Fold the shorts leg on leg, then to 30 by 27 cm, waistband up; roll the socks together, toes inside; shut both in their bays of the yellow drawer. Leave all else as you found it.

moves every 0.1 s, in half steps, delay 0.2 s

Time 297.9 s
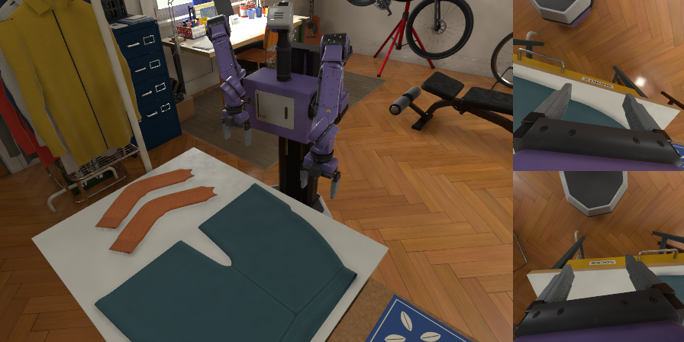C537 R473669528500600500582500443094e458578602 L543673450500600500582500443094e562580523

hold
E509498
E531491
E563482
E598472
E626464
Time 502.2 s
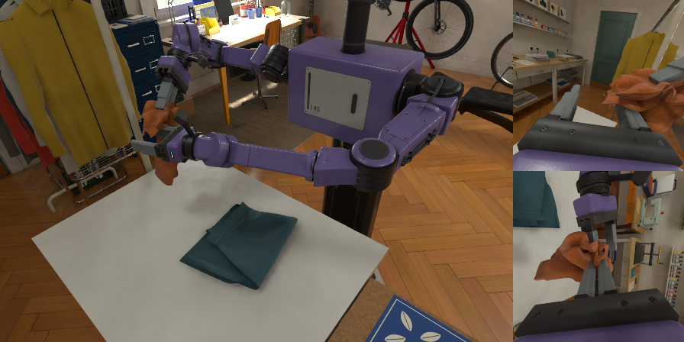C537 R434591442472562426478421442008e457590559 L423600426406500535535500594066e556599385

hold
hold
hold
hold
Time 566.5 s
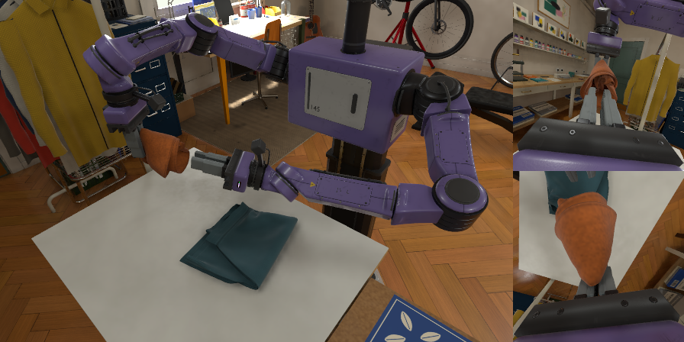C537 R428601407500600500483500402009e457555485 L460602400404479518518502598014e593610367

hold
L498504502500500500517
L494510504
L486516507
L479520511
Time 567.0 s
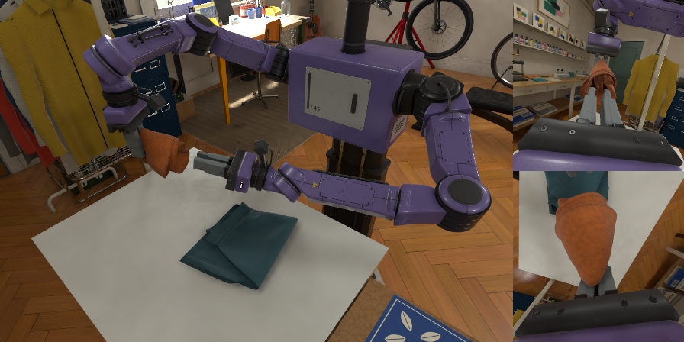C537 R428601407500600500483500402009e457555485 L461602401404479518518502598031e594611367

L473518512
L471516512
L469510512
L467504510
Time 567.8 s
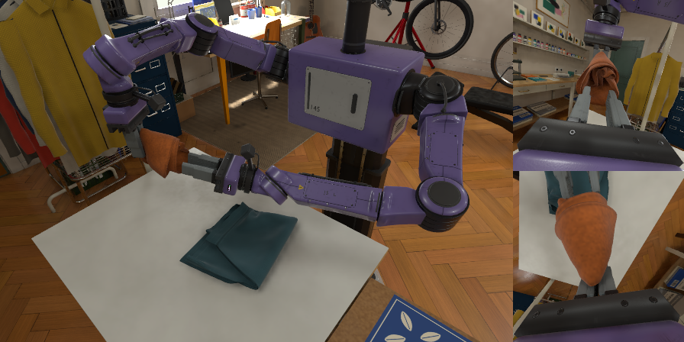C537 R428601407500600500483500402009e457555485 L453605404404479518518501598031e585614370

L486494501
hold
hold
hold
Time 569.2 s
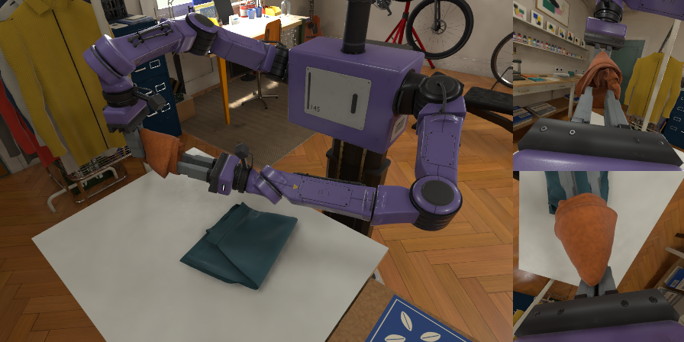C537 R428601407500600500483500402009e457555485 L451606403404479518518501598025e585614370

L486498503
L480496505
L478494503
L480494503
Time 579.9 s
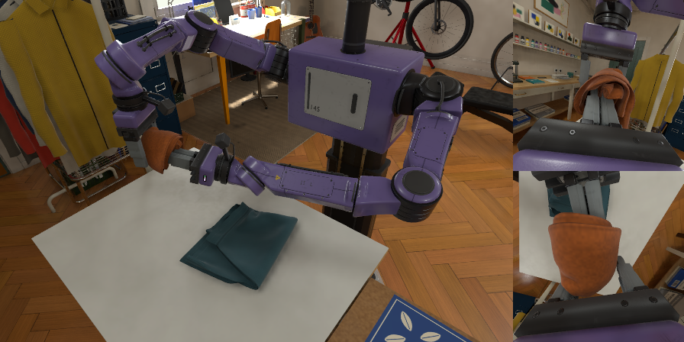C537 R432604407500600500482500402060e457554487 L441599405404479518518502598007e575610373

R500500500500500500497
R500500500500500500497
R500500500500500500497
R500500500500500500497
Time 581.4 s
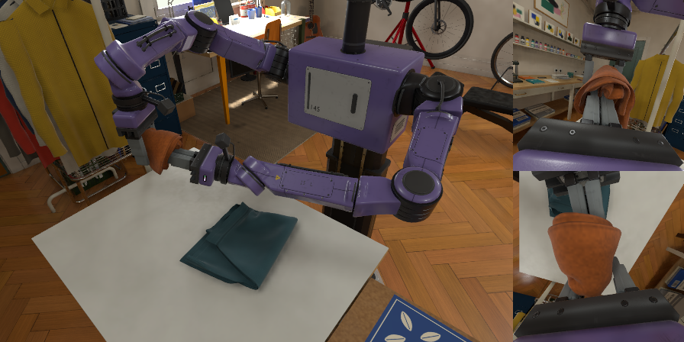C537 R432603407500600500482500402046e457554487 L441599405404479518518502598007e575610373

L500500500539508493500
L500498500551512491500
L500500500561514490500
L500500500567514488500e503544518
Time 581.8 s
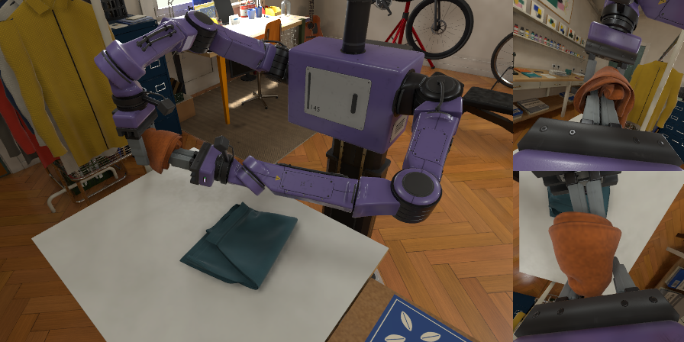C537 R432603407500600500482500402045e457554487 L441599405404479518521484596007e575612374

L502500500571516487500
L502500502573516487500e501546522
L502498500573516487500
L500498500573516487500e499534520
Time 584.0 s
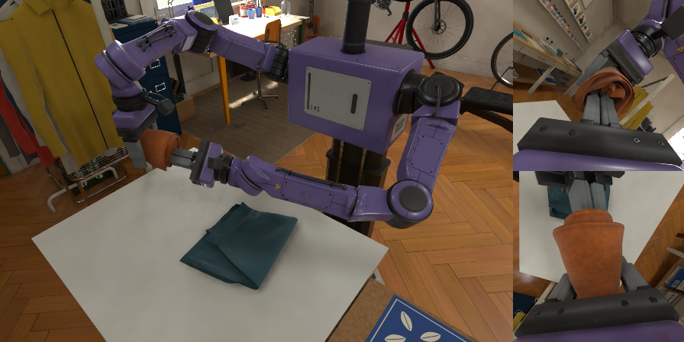C537 R432604407500600500482500402067e457554487 L441599405404480518526449582005e576622378

L502502500409480518500
L502500500407480516500
L502498500407480516500
L500498500407480516500
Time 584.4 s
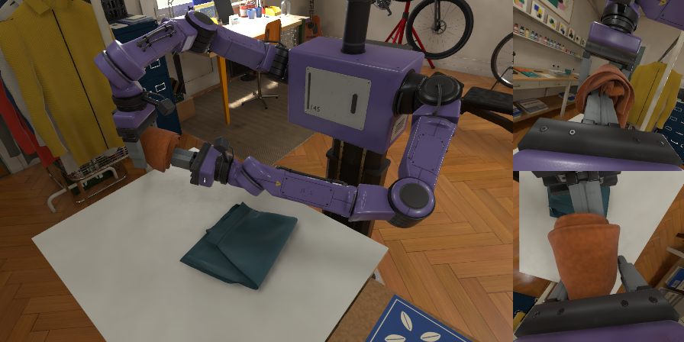C537 R432604407500600500482500402067e457554487 L441599405404479517517503598005e576618376

L500500502409480516500
L500500500409480516500
L500500500411482516500
L500500500421484515500
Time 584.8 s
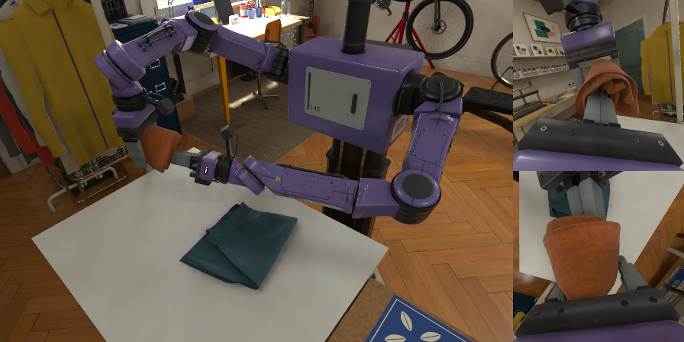C537 R432604407500600500482500402067e457554487 L441599405404479517506546589005e575612374

L500500500435486512500
L500500500451490509500
L500498500464492506500
L500500500478496505500
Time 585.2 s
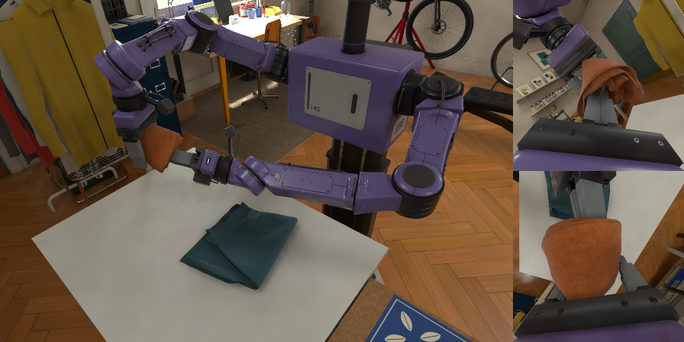C537 R432604407500600500482500402067e457554487 L441599405404479518494580560004e575605372

hold
hold
hold
hold
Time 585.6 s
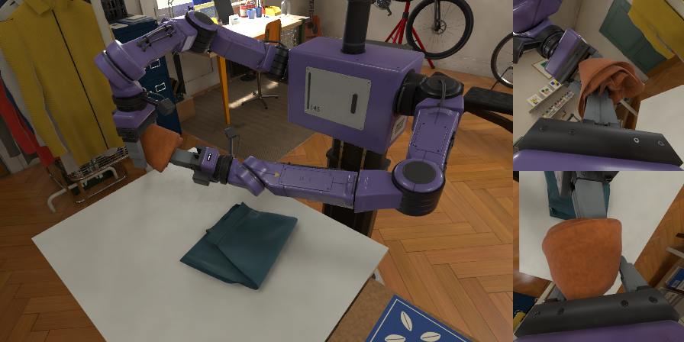C537 R432604407500600500482500402067e457554487 L441599405404479518491585552004e574604372

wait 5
R502500504500500500517
R503500508500500500526
R503500514
R503500516
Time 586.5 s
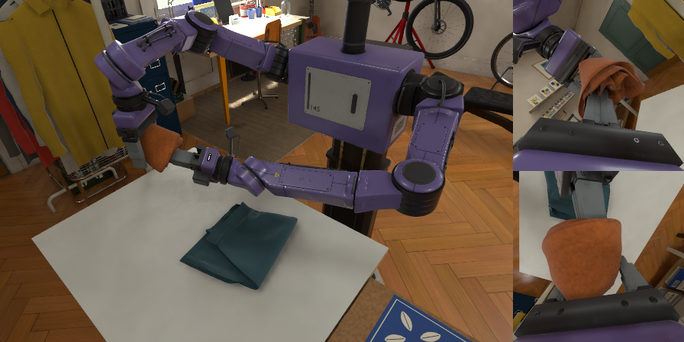C537 R432604407500600500482500402082e457554487 L441599405404479518491585552004e574604372

R503498516
R503498514
hold
hold
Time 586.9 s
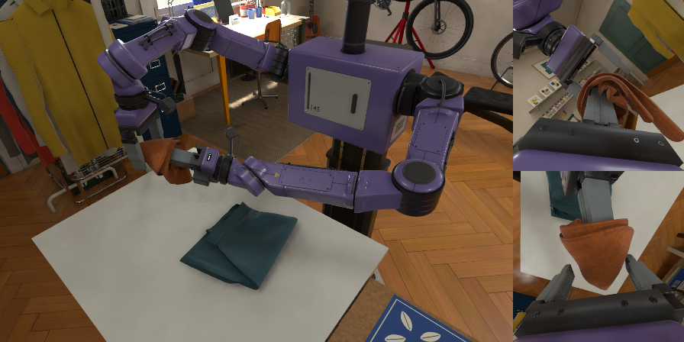C537 R432604410500600500482500402093e456553491 L441599405404479518491585552004e574604372

hold
hold
hold
hold
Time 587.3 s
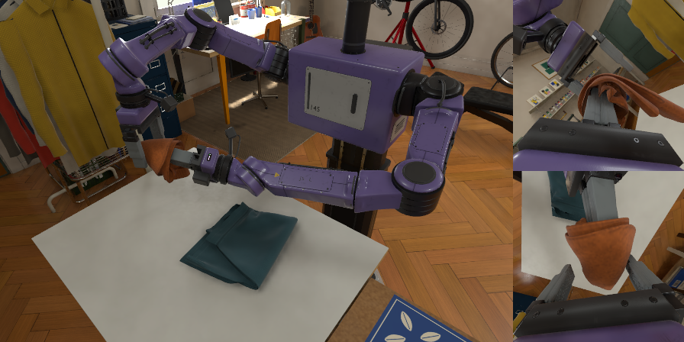C537 R432603411500600500482500402093e456553491 L441599405404479518491585552004e574604372

hold
hold
hold
hold
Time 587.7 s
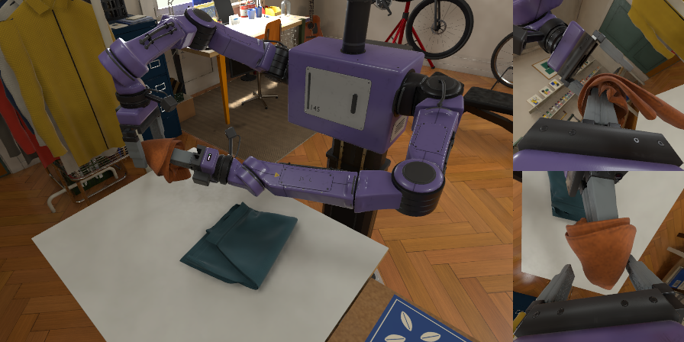C537 R432603411500600500482500402093e456553491 L441599405404479518491585552004e574604372

hold
hold
hold
hold
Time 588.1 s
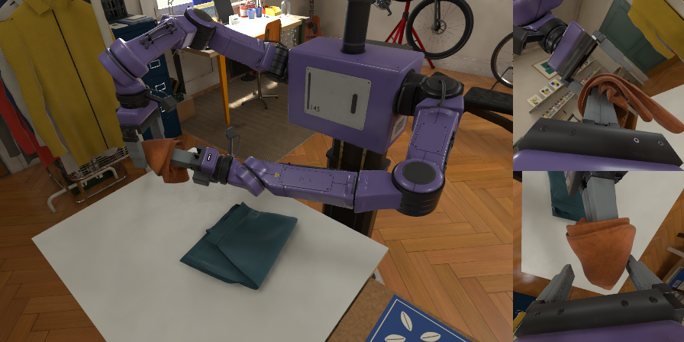C537 R432604411500600500482500402093e456553491 L441599405404479518491585552004e574604372

hold
hold
hold
R502500496500500500497
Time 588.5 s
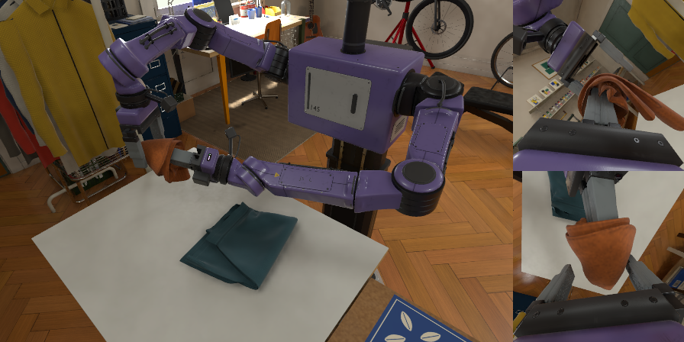C537 R432604411500600500482500402093e456553491 L441599405404479518491585552004e574604372

R503502492
R505504488
R505504486500500500497e499510488
R503504486
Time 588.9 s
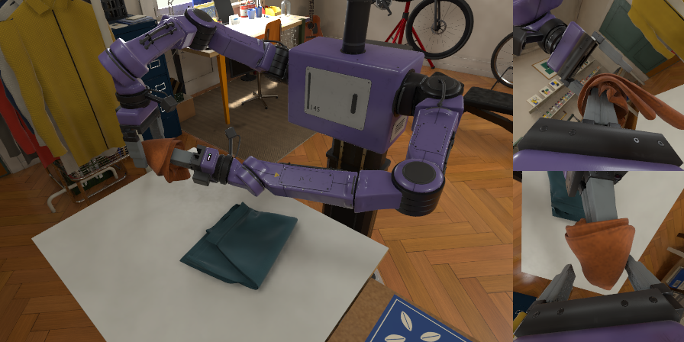C537 R433604410500600500482500402090e456553491 L441599405404479518491585552004e574604372

R503502486500500500497
hold
R502502494500500500497
L502498500510502497500e502506500
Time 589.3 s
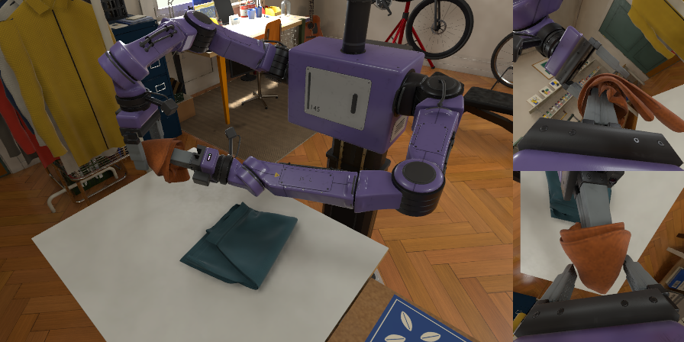C537 R433604408500600500482500402084e456554488 L441599405404479518491585552004e574604372

R500500500500500500497 L502498500522504495500
L502498500539508493500
R500498500500500500497 L500500500551510491500
L500500500561512490500
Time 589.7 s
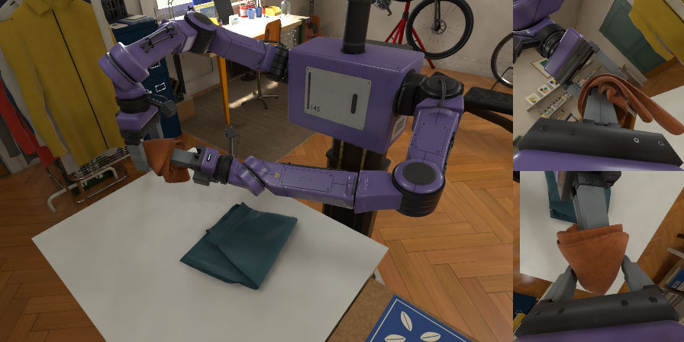C537 R433605407500600501482500402078e456554488 L441599405404479518493582557004e575605372

R502498500500500500497 L500500500567514488500
L500500500571516487500
R500500500500500500497 L500500502573516487500
R500500500 L500500500573516487500
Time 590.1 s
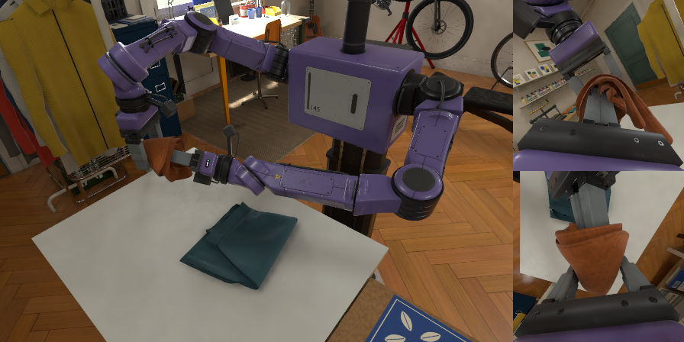C537 R433604407500600501482500402072e456554488 L441599405404479518502559580004e575610373

R500500500500500500497 L502498500573516487500
L502500500567514488500
R500500500500500500497 L502500500557512490500
L500500500539508493500
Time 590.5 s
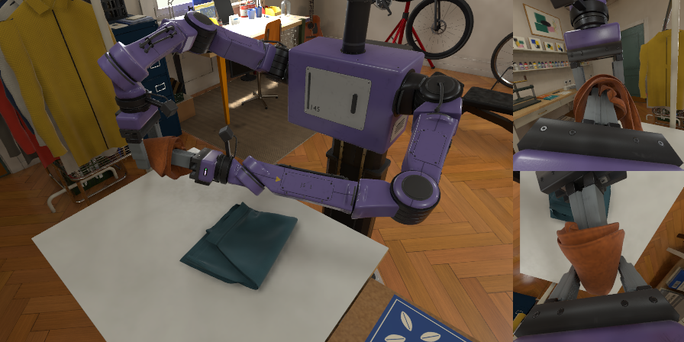C537 R433604407500600501482501402067e456554488 L441599405404479518513523596004e576615375

R500500500500500500497
hold
R500500500500500500497
hold
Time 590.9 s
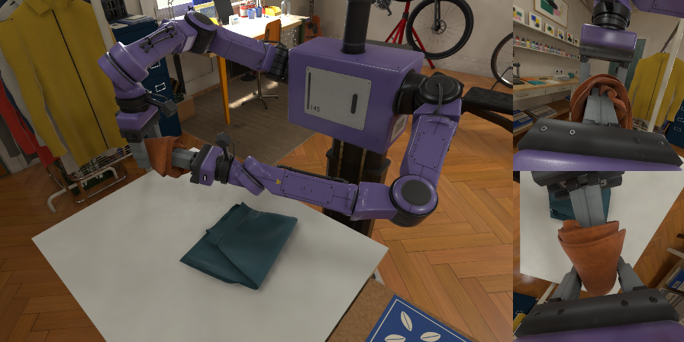C537 R433604407500600501482501402061e456554488 L441599405404480518518503598004e576617376

R502500500500500500497
hold
R500500500500500500497
hold
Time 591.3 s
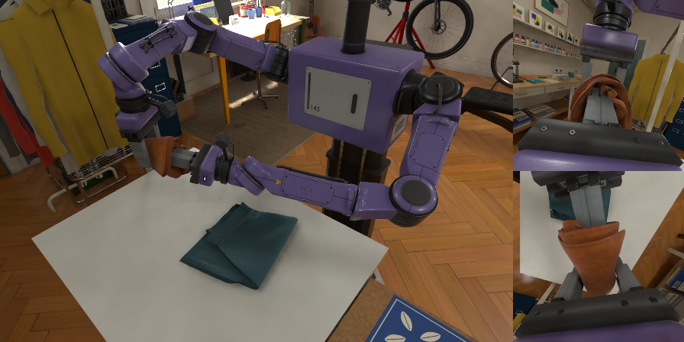C537 R433605407500600501482501402055e456554488 L441599405404480518518502598004e576617376

R500498500498500500497
hold
R500498502500500500497
hold
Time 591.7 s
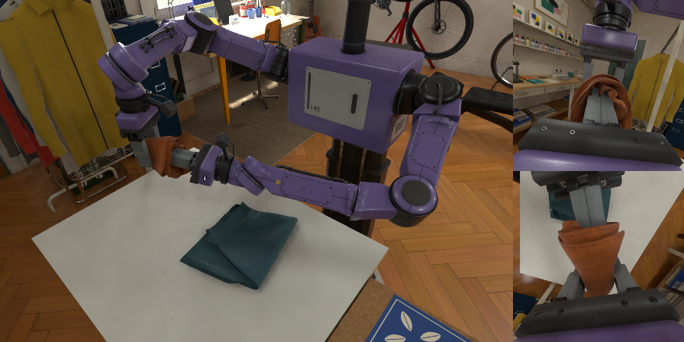C537 R433605407500600500482500402049e456554488 L441599405404480518518502598004e576617376

R500500500
hold
hold
hold
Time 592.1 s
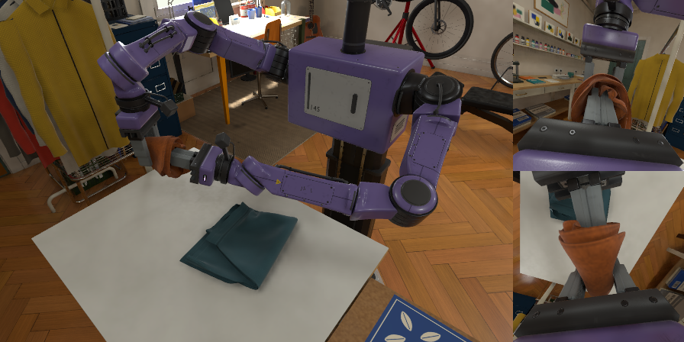C537 R433604407500600500482500402046e456554488 L441599405404480518518502598004e576617376

hold
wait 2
L500496506506504506500
L499496508511504509500
L500498506519506515500e484650625
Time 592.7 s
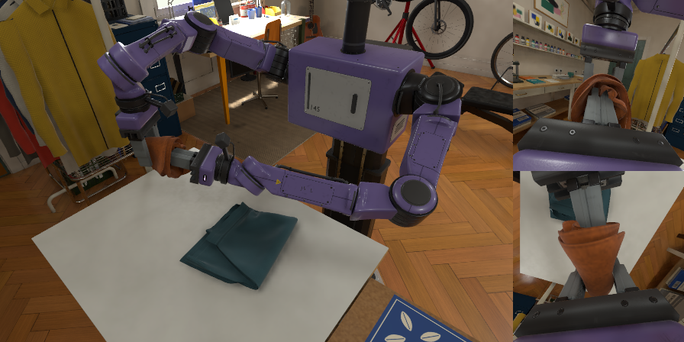C537 R433604407500600501482501402046e456554488 L441599405404479518518502598004e576618376

L500502498523504518500e477656667
L503506490529506522500
L505508486534506524500
L505506490539508521500e476550617
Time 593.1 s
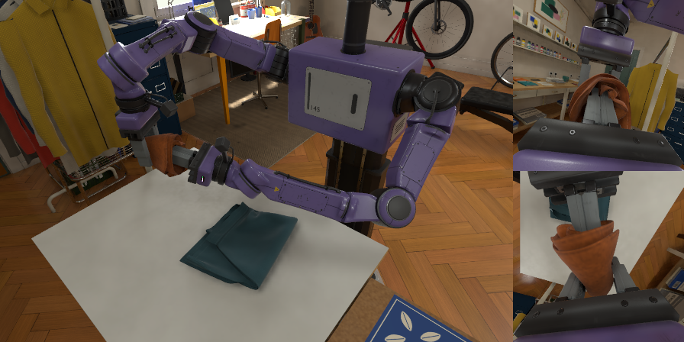C537 R433604407500600501482501402046e456554488 L441598406406471519522495597004e573634389

L504502494541512513500e488518553
L502500496542516503500
L502498498542518497500e503494482
L500500498542520495500
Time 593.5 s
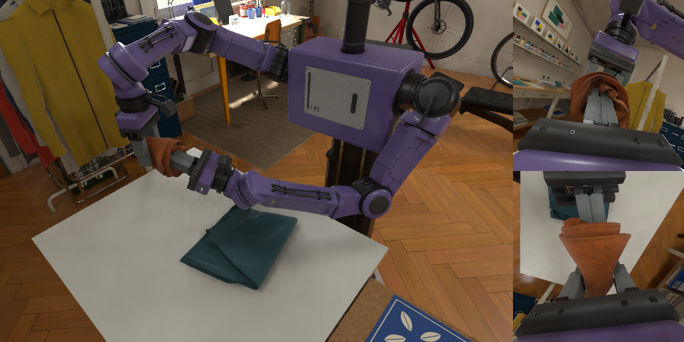C537 R433604407500600500482501402046e456554488 L441599405411458517528478593004e570645410

L500500500543520493500
L500500500543520493500
L500498500543520493500
L500498500543520493500
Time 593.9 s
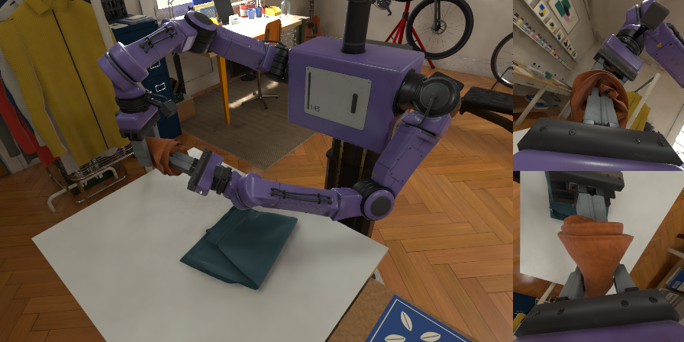C537 R433604407500600501482501402046e456554488 L441599405411457517536456582004e570645408

L500500500543520493500
L500500500541520493500
L500500500541520493500
L500500500540520495500
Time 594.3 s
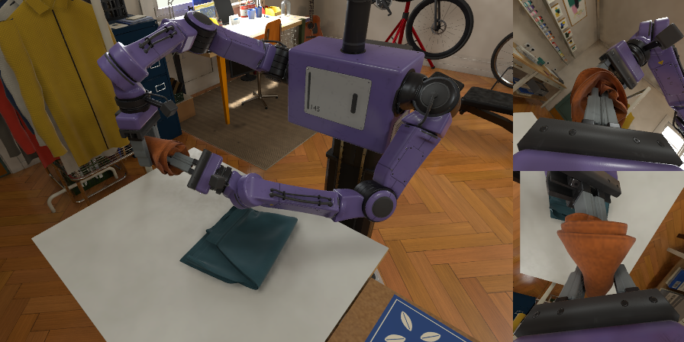C537 R433604407500600501482501402046e456554488 L441599405411457516542438566004e571644406

L502500500538520495500
L502500500534516494500
L502498500526512496500
L500500500518508497500
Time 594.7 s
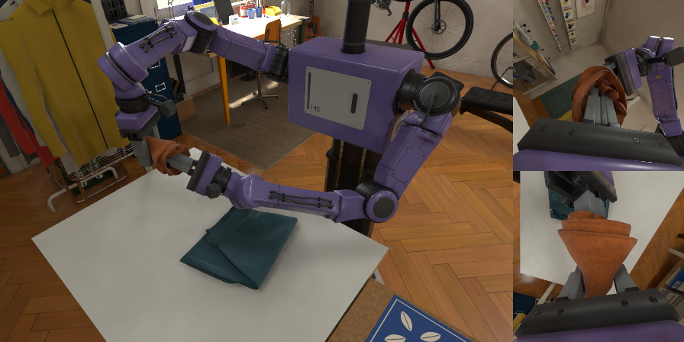C537 R433604407500600501482501402046e456554488 L441599405412456517546423544004e571643404

L500500500
hold
hold
hold
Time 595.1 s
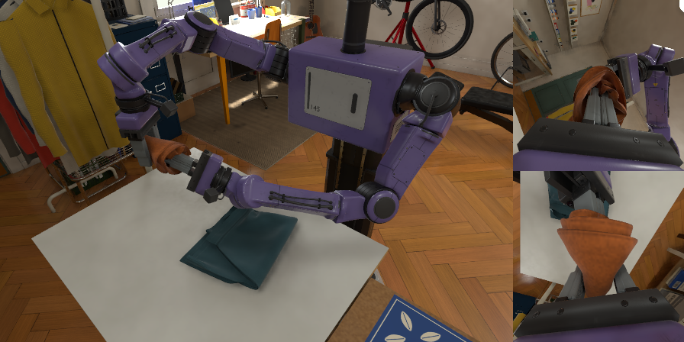C537 R433604407500600501482501402046e456554488 L441599405412456516547420537004e571643404

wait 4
R502500502498500500524
L500500500502502500500
R502498504 L500500500508504499500
R502498504 L500498502516508497500
R502500504 L500498500528514494500
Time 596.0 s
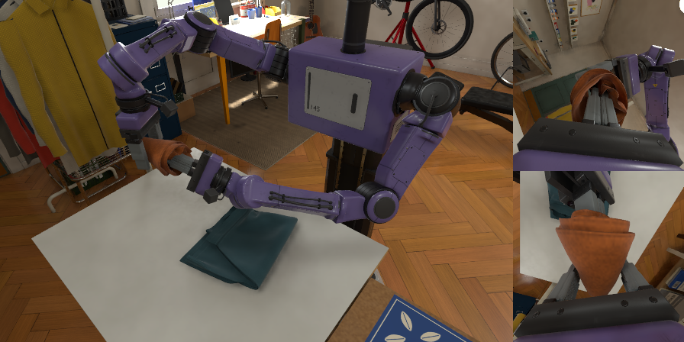C537 R433605407500600500482500402070e456554488 L441599405412456516547419536004e571643404

L502498500539520493500
L502498500551526491500
L500500500559530490500
L500500500567532488500e504488476
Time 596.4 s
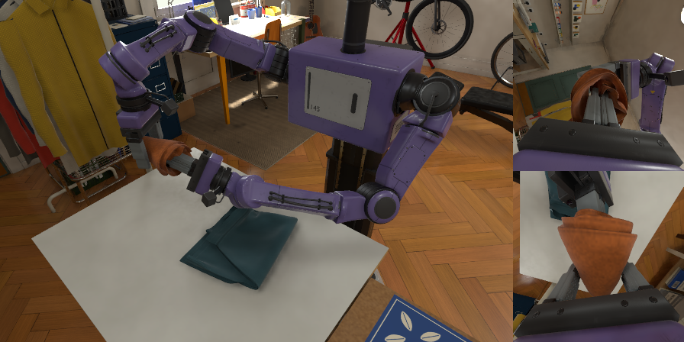C537 R433604408500600500482500402070e456554489 L441599405412456516546414519004e572642402

L500500500571534487500
L500500500573536487500e506478462
L500500500573536487500
L500500500573538487500e505472460
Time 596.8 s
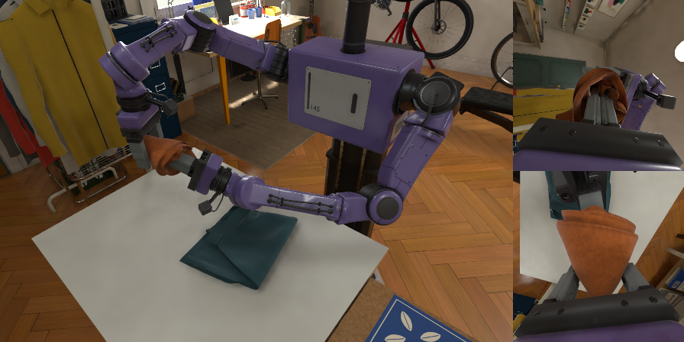C537 R433605408500600500482500402070e456554489 L441599405412456516541411480004e572640398

L500500500573538485500e505470460
L500500500573538485500e505468458
L500500500573536485500e502468462
L500500498573536487500
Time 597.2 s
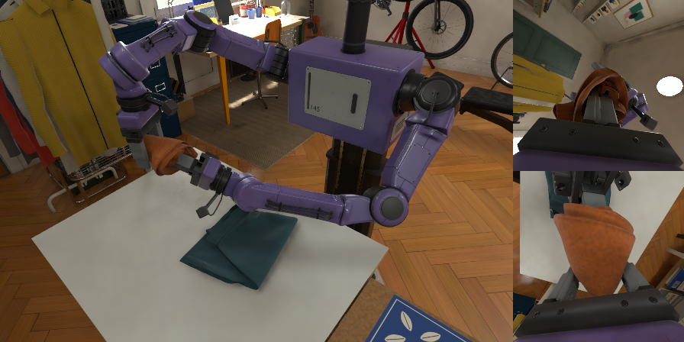C537 R433604408500600500482500402070e456554489 L441599405412456516529422444004e573637394

L500500498569534487500e502466468
L500500498565532488500e500464468
L500500500557528490500
L500500500547524491500
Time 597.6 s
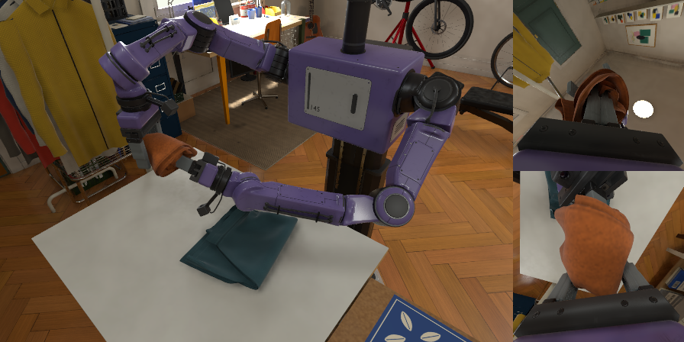C537 R433604408500600500482500402070e456554489 L441599405412456517507453412004e573631387

L500500500537518492500e499480484
L500500500524512496500
L502500500
hold
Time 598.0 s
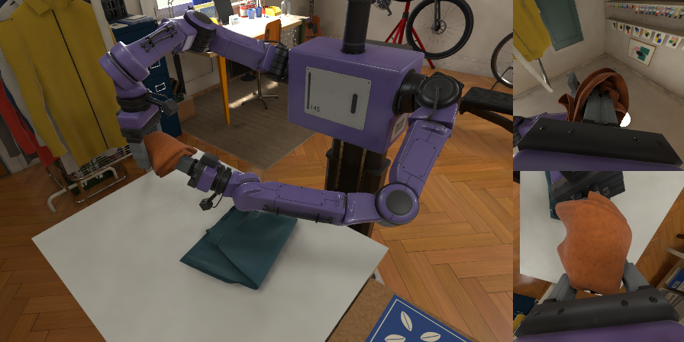C537 R433605408500600500482500402070e456554489 L441599405412456516494476403004e573627384

hold
hold
hold
hold
hold
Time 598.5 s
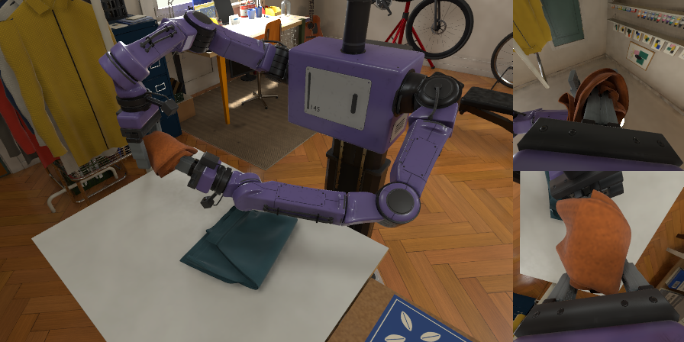C537 R433605408500600500482500402070e456554489 L441599405412456516492480402004e573627384

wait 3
R500500502500500500524 L500500500494498500500
L500500500488494499500
R502498504 L498498500478490497500
R502498504 L498498500470488496500
L500498500464486500500
L500500500460484501500
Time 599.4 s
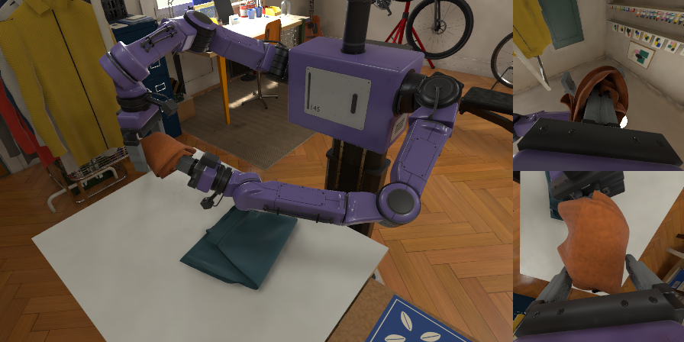C537 R433604408500600500482500402094e456554490 L441599405411458516495473404004e573627384

L500500500458484503500
L500498500456484505500
L500498500456484505500
L502498500456484505500
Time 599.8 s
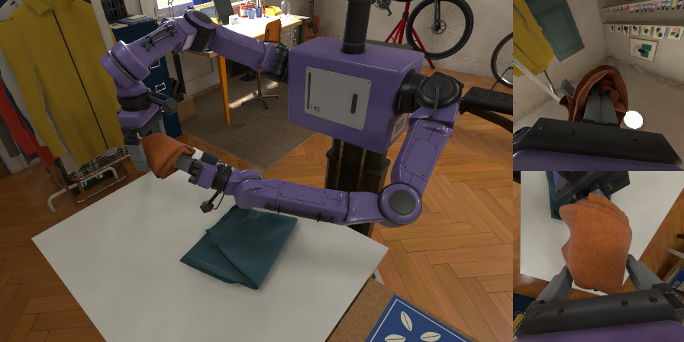C537 R434604409500600500482500402094e456554490 L441599405410461517502455410004e574628384

L502498500456484505500
L502500500456484503500
L500500500456484505500
L500500500456484503500
